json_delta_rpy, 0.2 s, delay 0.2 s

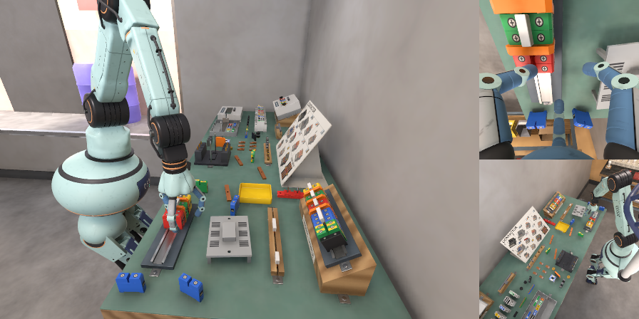R 257 -328 896, 1 -3 -100, 77 -64 3, 73, tips 0 -42 144, 39 23 147, -40 23 147. Base. Camera 369 -856 1328, 8 90 -44, 100 -9 1

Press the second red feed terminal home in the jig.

{"arm": {"position": {"x": 0.2, "y": 0.1, "z": 6.9}, "grip": 0.45, "thumb": {"thumb_x": 0.0, "thumb_y": 10.8, "thumb_z": -0.8}, "index": {"index_x": -7.5, "index_y": -4.5, "index_z": 0.0}, "middle": {"middle_x": 7.2, "middle_y": -4.0, "middle_z": -0.6}}}
